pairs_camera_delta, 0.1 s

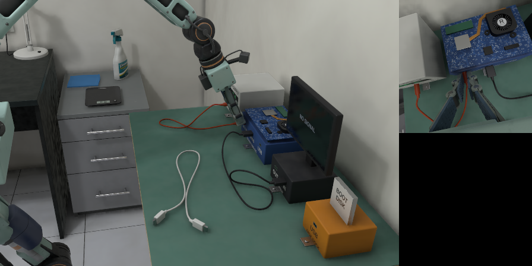R 110 -44 1195, 40 76 51, 22 46 -86, 10. Base. Camera 587, 1 -88 -47

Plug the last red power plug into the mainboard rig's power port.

position x=-1 y=+0 z=+0 rotation rx=+0.0 ry=+0.1 rz=+0.0 grip=+14
